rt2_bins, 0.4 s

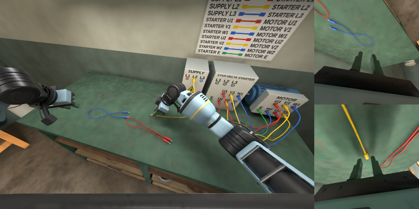R 588 11 855, 8 50 -86, -98 18 2, 26. L 499 377 1008, 49 9 -87, -21 98 -1, 25. Base. Head 0 46. Camera 179 0 1347, 70 0 -72, 0 -100 0

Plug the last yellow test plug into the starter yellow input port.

0 130 132 114 128 128 133 210 128 128 128 128 128 128 196 128 128 128 128 128
